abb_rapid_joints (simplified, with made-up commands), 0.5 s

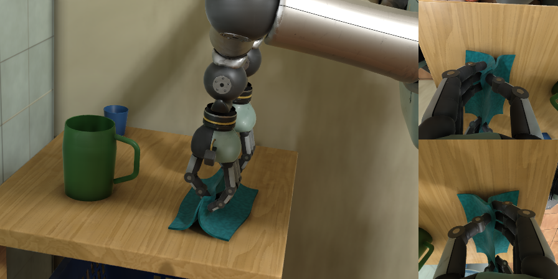R joints 114 19 -126 118 -56 5 7, 448 -94 66, 4 0 -100, -100 6 -4, 4, tips 0 -3 141, 23 14 146, 0 18 148, -23 15 147. L joints 104 21 -113 113 -69 3 -3, 456 75 65, 3 1 -100, 100 -5 3, 4, tips 0 3 141, 23 -12 145, 0 -18 147, -23 -14 145. Torso joints 596. Camera 311 1175 615, 13 -92 -36, -98 -17 9
T_ROB_R: MoveAbsJ [113.9,19.4,-126.4,117.6,-55.8,5.5,6.8], v10, fine, tool0;
T_ROB_R: g_MoveTo 3.5;
T_ROB_R: Set_thumb [0.0,-3.0,141.0];
T_ROB_R: Set_index [23.0,14.4,146.3];
T_ROB_R: Set_middle [0.0,18.2,147.9];
T_ROB_R: Set_ring [-23.0,15.3,146.6];
T_ROB_L: MoveAbsJ [103.8,20.9,-113.5,112.7,-68.7,2.8,-3.0], v10, fine, tool0;
T_ROB_L: g_MoveTo 3.8;
T_ROB_L: Set_thumb [0.0,3.4,141.1];
T_ROB_L: Set_index [23.0,-11.7,145.0];
T_ROB_L: Set_middle [0.0,-18.1,147.4];
T_ROB_L: Set_ring [-23.0,-14.0,145.2];
Set_torso [596.3];

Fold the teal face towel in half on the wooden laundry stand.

T_ROB_R: MoveAbsJ [120.3,22.8,-123.4,120.4,-61.7,6.1,19.7], v150, fine, tool0;
T_ROB_R: g_MoveTo 0.0;
T_ROB_R: Set_thumb [0.0,2.4,138.0];
T_ROB_R: Set_index [23.0,13.5,145.6];
T_ROB_R: Set_middle [0.0,14.3,146.3];
T_ROB_R: Set_ring [-23.0,14.2,146.3];
T_ROB_L: MoveAbsJ [109.3,17.7,-111.4,105.0,-68.8,5.7,-19.5], v200, fine, tool0;
T_ROB_L: g_MoveTo 0.0;
T_ROB_L: Set_thumb [0.0,-2.1,138.1];
T_ROB_L: Set_index [23.0,-11.0,144.7];
T_ROB_L: Set_middle [0.0,-14.7,146.7];
T_ROB_L: Set_ring [-23.0,-12.5,144.5];
